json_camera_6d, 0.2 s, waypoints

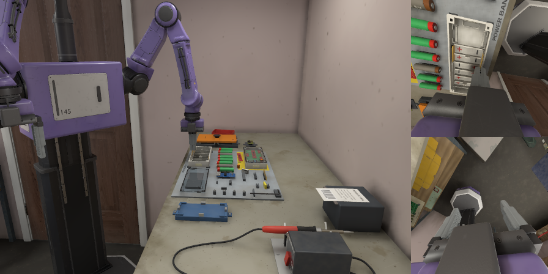R -417 45 624, 1 96 27, -70 20 -69, 94. L -54 44 1238, 1 96 27, -100 -2 8, 0. Base. Camera 439, -1 -96 -27
{"right": {"position": [-0.417, 0.045, 0.624], "rotation": [0.717, 0.185, -0.672, -0.697, 0.198, -0.689], "gripper": 0.094}, "left": {"position": [-0.054, 0.044, 1.238], "rotation": [-0.078, 0.270, -0.960, -0.997, -0.016, 0.076], "gripper": 0.000}, "base": [0.000, 0.000, 0.000]}

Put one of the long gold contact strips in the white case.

{"right": {"position": [-0.417, 0.045, 0.624], "rotation": [0.717, 0.185, -0.672, -0.697, 0.197, -0.689], "gripper": 0.094}, "left": {"position": [-0.055, 0.054, 1.241], "rotation": [-0.078, 0.273, -0.959, -0.997, -0.017, 0.076], "gripper": 0.000}, "base": [0.000, 0.000, 0.000]}
